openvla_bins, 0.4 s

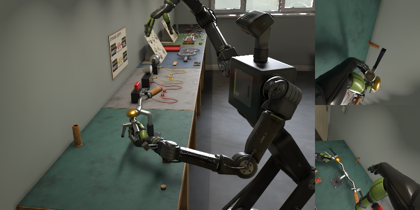R 11 -347 1516, 4 93 37, -97 13 -22, 96, tips 15 -12 123, 21 106 124, 4 106 125, -13 107 122, -28 104 102. L -97 91 1378, -36 -78 52, 62 -61 -49, 24, tips 17 -32 124, 23 -71 125, 6 -71 124, -10 -41 58, -21 -40 52. Base. Camera 765, -4 -93 -37

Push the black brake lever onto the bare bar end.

128 128 128 128 128 128 255 128 128 128 128 128 128 128 128 128 128 128 128 128 128 128 124 121 146 128 127 131 24 128 128 128 128 128 128 128 128 128 127 127 128 128 127 127 128 128 128
